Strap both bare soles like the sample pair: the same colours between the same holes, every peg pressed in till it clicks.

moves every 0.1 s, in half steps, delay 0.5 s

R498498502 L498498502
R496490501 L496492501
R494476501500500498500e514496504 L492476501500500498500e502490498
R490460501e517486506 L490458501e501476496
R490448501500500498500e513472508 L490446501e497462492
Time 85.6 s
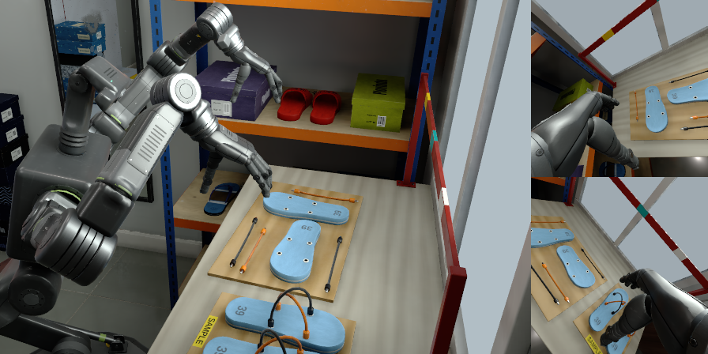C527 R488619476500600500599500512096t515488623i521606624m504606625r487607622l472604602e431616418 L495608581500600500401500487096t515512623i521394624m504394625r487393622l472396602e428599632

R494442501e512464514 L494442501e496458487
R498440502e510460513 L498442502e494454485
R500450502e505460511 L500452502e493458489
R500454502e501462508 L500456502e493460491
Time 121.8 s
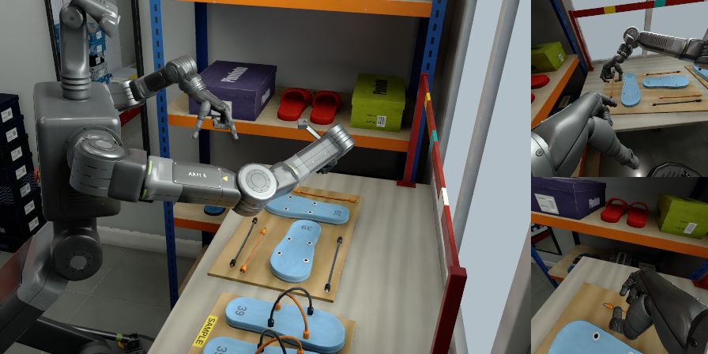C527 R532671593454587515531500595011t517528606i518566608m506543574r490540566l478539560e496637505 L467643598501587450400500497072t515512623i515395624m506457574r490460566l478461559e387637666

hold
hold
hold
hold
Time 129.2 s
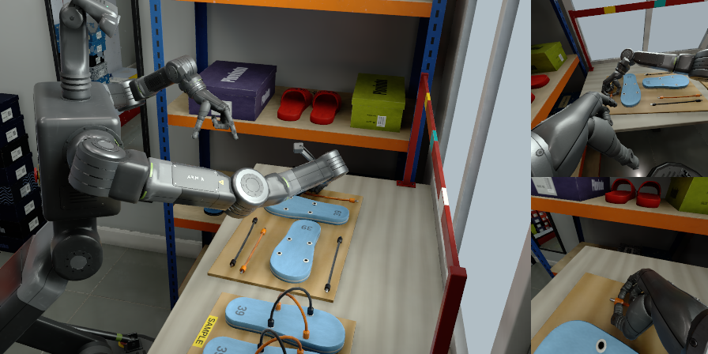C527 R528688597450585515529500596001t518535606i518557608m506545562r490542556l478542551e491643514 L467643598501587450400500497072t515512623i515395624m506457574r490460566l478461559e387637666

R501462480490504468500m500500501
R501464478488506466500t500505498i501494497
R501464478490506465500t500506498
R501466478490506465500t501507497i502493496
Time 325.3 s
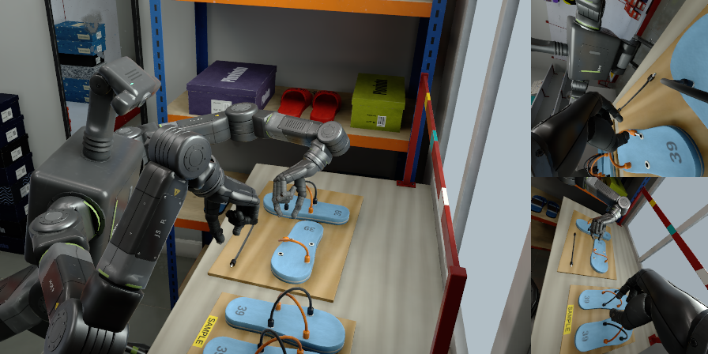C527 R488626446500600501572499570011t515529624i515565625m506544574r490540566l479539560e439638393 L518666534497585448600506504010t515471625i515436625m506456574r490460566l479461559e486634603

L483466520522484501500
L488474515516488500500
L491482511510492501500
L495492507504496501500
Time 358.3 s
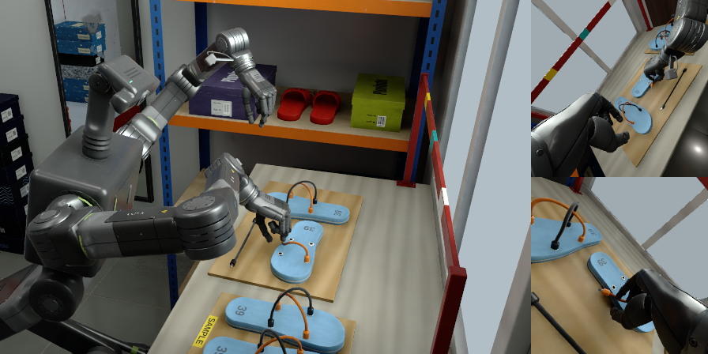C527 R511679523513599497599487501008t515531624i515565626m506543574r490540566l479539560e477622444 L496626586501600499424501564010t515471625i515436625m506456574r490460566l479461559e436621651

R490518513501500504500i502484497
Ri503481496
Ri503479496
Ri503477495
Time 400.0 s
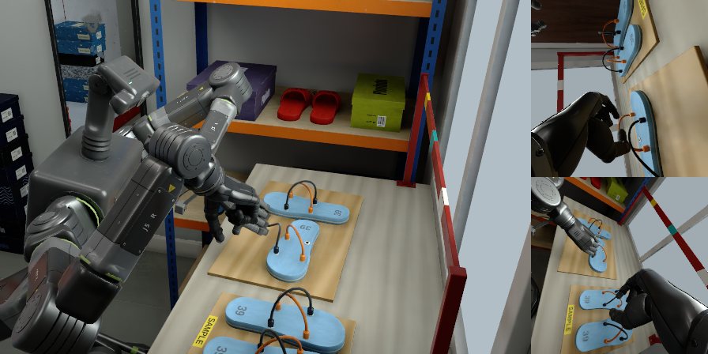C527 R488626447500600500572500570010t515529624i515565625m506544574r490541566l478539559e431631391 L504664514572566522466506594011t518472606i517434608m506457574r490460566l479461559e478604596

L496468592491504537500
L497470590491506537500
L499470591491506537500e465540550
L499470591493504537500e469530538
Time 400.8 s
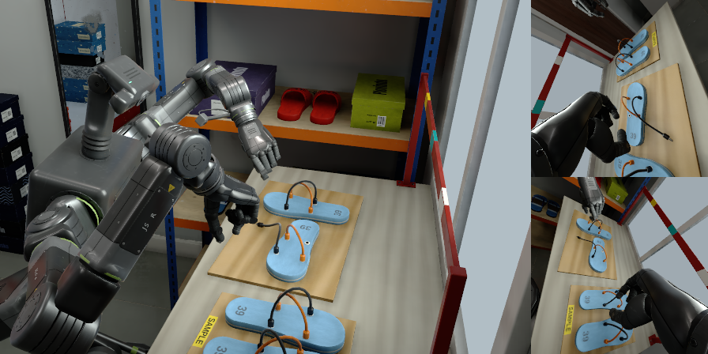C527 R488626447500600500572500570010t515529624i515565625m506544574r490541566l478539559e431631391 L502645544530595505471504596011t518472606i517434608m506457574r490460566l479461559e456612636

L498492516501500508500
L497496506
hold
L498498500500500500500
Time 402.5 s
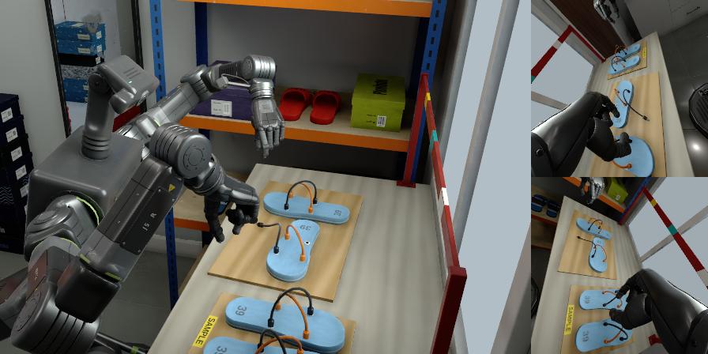C527 R488626447500600500572500570010t515529624i515565625m506544574r490541566l478539559e431631391 L501639564501600499473501596026t518480617i515422621m506457574r490460566l479461559e450619643

Li501500500 B500500499
B500501492
B500504479
B500507464
B500509450
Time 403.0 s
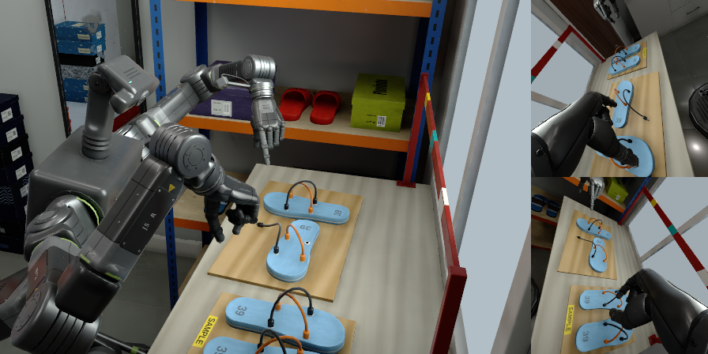C527 R488626447500600500572500570010t515529624i515565625m506544574r490541566l478539559e431631391 L501639564501600499473501596071t515511623i515395624m506457574r490460566l479461559e450619643

B500510440
B500512432
B501513427
B501513426
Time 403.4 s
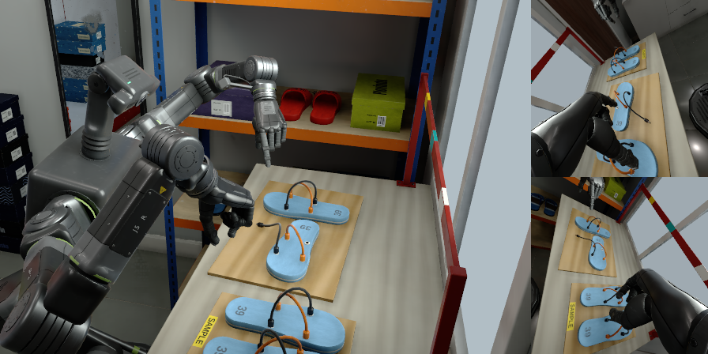C527 R485626443500600500575500567010t515529624i515565625m506544574r490541566l478539559e427631390 L502639560501600499477501597072t515512623i516395624m506457574r490460566l479461559e453619642

B501512430
B500511435
B500509445
B500507457
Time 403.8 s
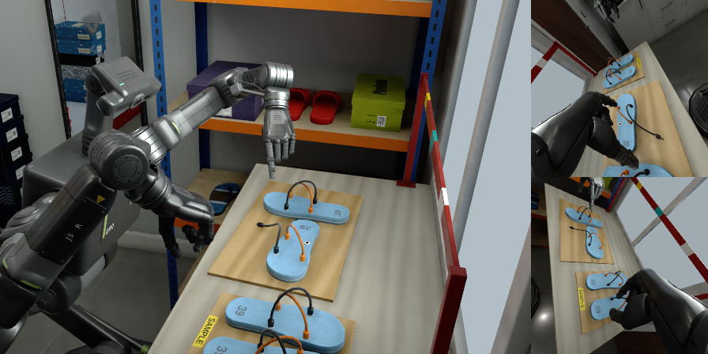C527 R469626431500600500586500552010t515529624i515565625m506544574r490541566l478539559e405631389 L508639542501600499496501600072t515512623i516395624m506457574r490460566l479461559e473619633

B500505470
B500503485
hold
hold
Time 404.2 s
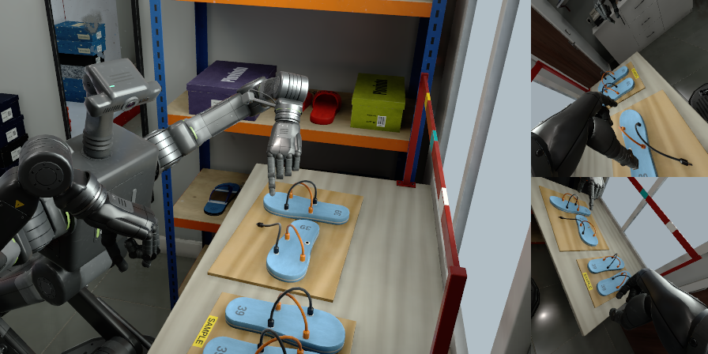C527 R449626421500600500594500533010t515529624i515565625m506544574r490541566l478539559e377631394 L510639522501600499516501599072t515512623i516395624m506457574r490460566l479461559e495619617

hold
hold
hold
hold
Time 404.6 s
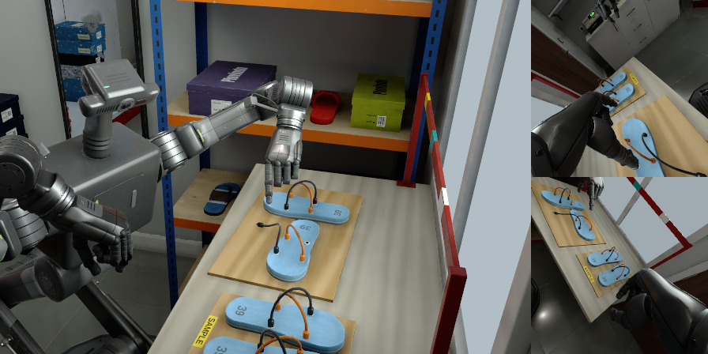C527 R442626419500600500597500526010t515529624i515565625m506544574r490541566l478539559e365631397 L510639515501600499524501597072t515512623i516395624m506457574r490460566l479461559e504619609

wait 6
Lt500496501i499502501
L497500506500502500500t500490502i499512502
L497504510500504502500t500485501i499516501
L498506512500504502500t500487500i500510500
L498506514502504502500t500490499i500504498
L496508518501506504500t500490500i500506500
L495510524501510504500t500487500i500512500
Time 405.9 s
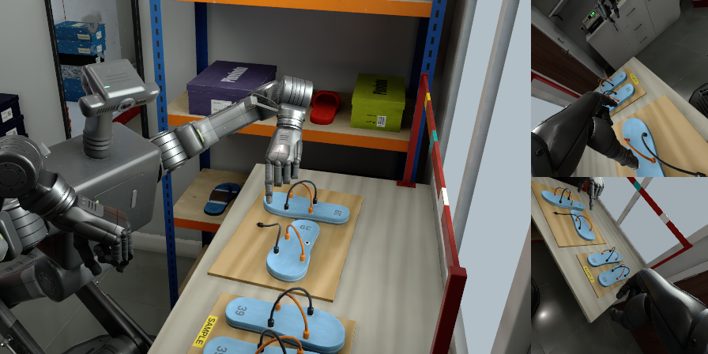C527 R442626419500600500596500526010t515529624i515565625m506544574r490541566l478539559e365631397 L510639515501600499523501597071t515511623i515395624m506457574r490460566l479461559e504619609

L495512526501512504500t500488500i500511500
L496514528501512506500t500490500i500510500
L496516530503512506500t500492500i500511500
L496518532503512506500t500492500i500512500
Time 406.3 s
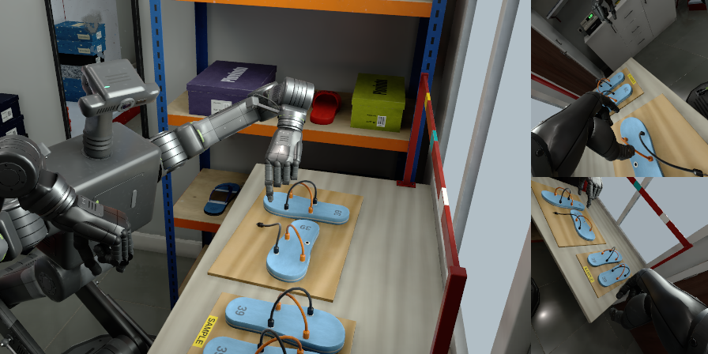C527 R442626419500600500596500526010t515529624i515565625m506544574r490541566l478539559e365631397 L509641517500600499526501597046t515494624i515410625m506457574r490460566l479461559e504620610

L494520533503514506500t500496500i500507500
L492520533503516508500t500497500i500504500
L494522533503516508500t500500499i500503499
L494524531505514507500t500495499i501507498m500500499r500500499l500499499
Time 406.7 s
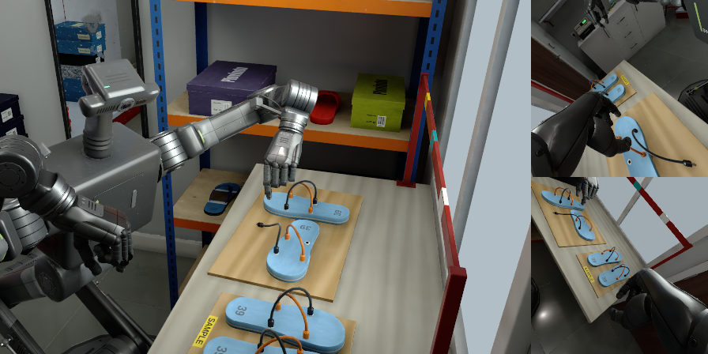C527 R442626419500600500596500526010t515529624i515565625m506544574r490541566l478539559e365631397 L508643522496600500533501594025t515480624i515423626m506457574r490460566l479461559e503623613

L496526530505514507500t501500500i500501500m499500500r500499500l500500501
L495526526505516507500t500496500i500503500m500500499r500500499l501500500
L495528524503516506500t501493498i501506498m500500497r500500497l500500498
L495530522505514507500t500500501i500498500m500500501r500500501l500500501
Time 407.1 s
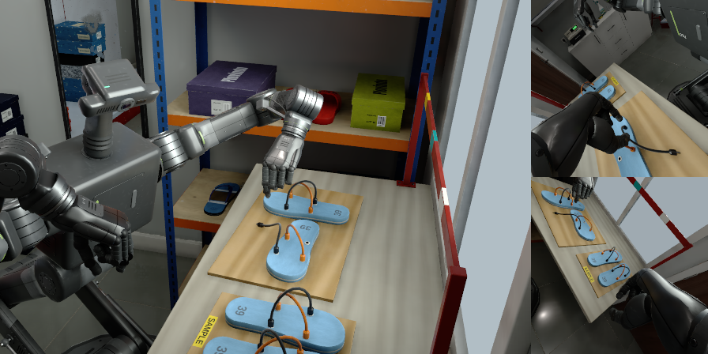C527 R442626419500600500597500526010t515529624i515565625m506544574r490541566l478539559e365631397 L507648528491600503542501591014t515474624i515434626m507457574r490460566l479461559e502627616

L496532520505514507500l500500501e498506500
L498536518505516507500r500500502e502504498
L498534514505514505500t500501500
L496534514505514505500
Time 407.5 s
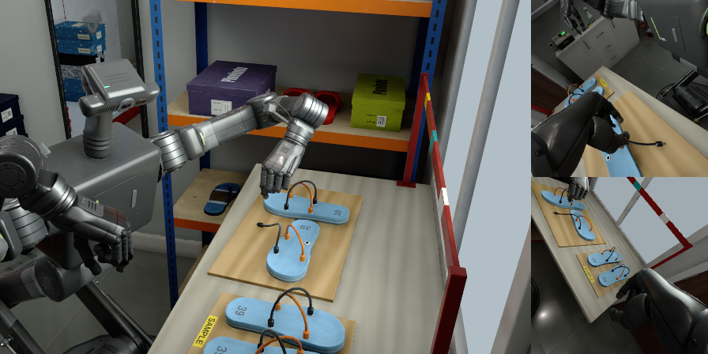C527 R442626419500600500597500526010t515529624i515565625m506544574r490541566l478539559e365631397 L506653535486599508552501585009t515471624i515437625m506457574r490460566l479461559e502630618

L497530512505512505500
L497530510503512504500
L497528510503512504500
L497524510503510504500
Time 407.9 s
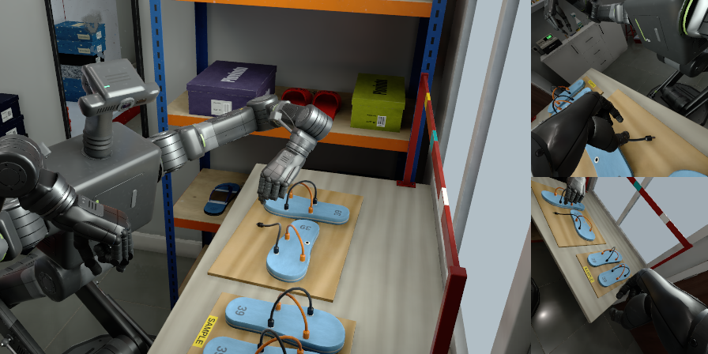C527 R442626419500600500596500526010t515529624i515565625m506544574r490541566l478539559e365630397 L506660539483598512561501579010t515471625i515436625m506457575r490460566l479461560e502632618

L497518508504508502500
L498512504502506502500
L498510504502504502500
L499510504502504500500
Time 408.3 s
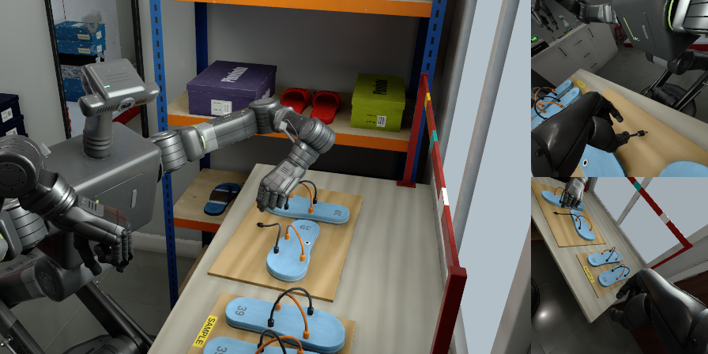C527 R442626419500600500597500526010t515529624i515565625m506544574r490541566l478539559e365631397 L505668541481597518568500573010t515471624i515436625m506457575r490460566l479461560e503634617

hold
hold
hold
hold
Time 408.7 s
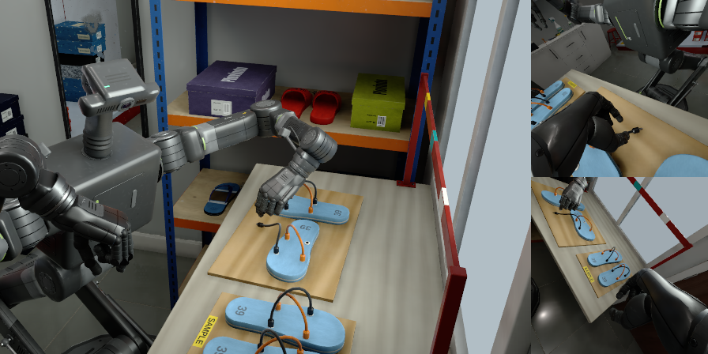C527 R442626419500600500597500526010t515529624i515565625m506544574r490541566l478539559e365631397 L505672543480596521572500569010t515471624i515436625m506457575r490460566l479461560e504635616

hold
L496498499
hold
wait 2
L496510503502502502500
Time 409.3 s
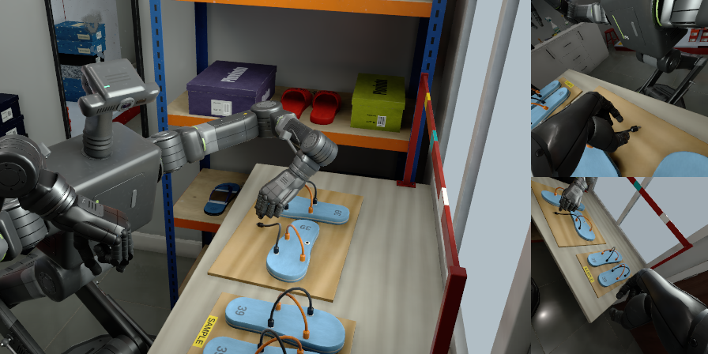C527 R442626419500600500597500526010t515529624i515565625m506544574r490541566l478539559e365631397 L505673543480595522574500568010t515471624i515436625m506457575r490460566l479461560e504636616

L493524507502506502500
L491538511504508502500
L488544513504508502500e500506502
L489536511502506502500
L493522507
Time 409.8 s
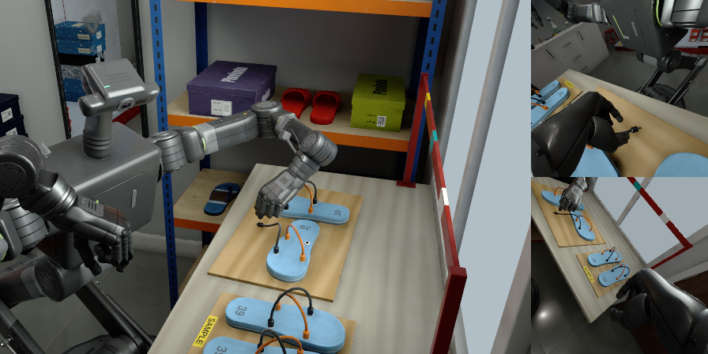C527 R442626419500600500597500526010t515529624i515565625m506544574r490541566l478539559e365631397 L505673543480595522573500568010t515471624i515436625m506457575r490460566l479461560e504635616

L496510503
hold
hold
hold
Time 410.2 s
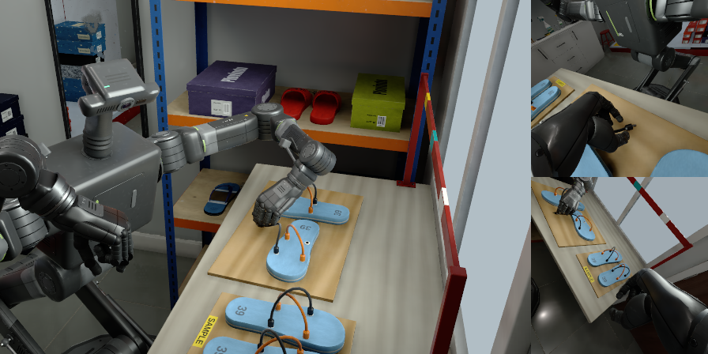C527 R442626419500600500597500526010t515529624i515565625m506544574r490541566l478539559e365631397 L503681545479594526577500564010t515471624i515436625m506457575r490460566l479461560e504637616

L500502502
Lt500496500i500501500
L499504504t499495500i500504500
Lt499495500
